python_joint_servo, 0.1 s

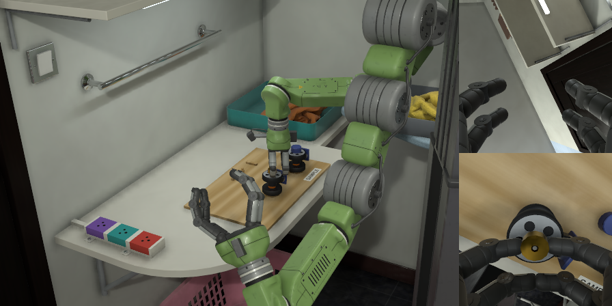R joints -1 -48 66 71 146 107 -130, 347 -191 839, 1 0 -100, 13 -99 0, 19, tips 19 -18 130, 18 18 130, -18 6 126, -18 -7 126. L joints 60 27 -9 55 -116 159 -26, 409 450 1154, 43 -53 73, 89 11 -45, 61, tips 19 39 147, 18 -39 147, -18 -39 147, -18 39 147. Torso joints 809. Base. Camera 233 1407 1697, 14 -89 -44, -99 -14 -4
right.servo_j([-0.017, -0.845, 1.155, 1.235, 2.553, 1.865, -2.273])
right.gripper.move(0.019)
right.move_thumb(0.019, -0.018, 0.130)
right.move_index(0.018, 0.018, 0.130)
right.move_middle(-0.018, 0.006, 0.126)
right.move_ring(-0.018, -0.007, 0.126)
left.servo_j([1.053, 0.468, -0.155, 0.957, -2.016, 2.778, -0.454])
left.gripper.move(0.061)
left.move_thumb(0.019, 0.039, 0.147)
left.move_index(0.018, -0.039, 0.147)
left.move_middle(-0.018, -0.039, 0.147)
left.move_ring(-0.018, 0.039, 0.147)
torso.move(0.809)
base.move(0.000, 0.000, 0.000)

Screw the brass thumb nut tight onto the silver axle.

right.servo_j([-0.055, -0.801, 1.089, 1.280, 2.532, 1.897, -1.736])
right.gripper.move(0.004)
right.move_thumb(0.019, -0.010, 0.126)
right.move_index(0.018, 0.003, 0.124)
right.move_middle(-0.018, 0.004, 0.125)
right.move_ring(-0.018, -0.004, 0.125)
left.gripper.move(0.062)
